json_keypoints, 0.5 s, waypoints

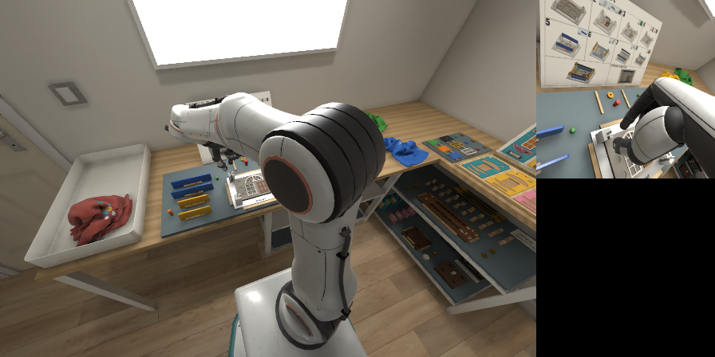R 602 96 148, -1 0 -100, 69 -73 0, 7, tips 22 45 176, 22 85 178, 8 62 105, -14 57 94, -30 56 85. Base. Camera 16 130 669, 64 -23 -74, -34 -94 0
{"arm": {"points": [603.3, 96.7, 268.4, 592.4, 106.1, 148.4, 611.2, 86.1, 148.3], "thumb": [21.6, 45.0, 176.5], "index": [22.3, 85.4, 178.0], "middle": [8.5, 61.9, 105.2], "ring": [-14.1, 56.9, 94.0], "little": [-30.4, 55.6, 84.8]}, "base": [0.0, 0.0, 0.000]}

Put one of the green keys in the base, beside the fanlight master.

{"arm": {"points": [620.3, 116.6, 268.4, 610.7, 121.8, 148.4, 629.7, 109.5, 148.5], "thumb": [21.2, 47.2, 176.7], "index": [21.6, 86.4, 178.1], "middle": [8.7, 62.0, 105.9], "ring": [-14.0, 57.0, 93.6], "little": [-29.9, 55.7, 85.0]}, "base": [0.2, 0.1, 0.000]}
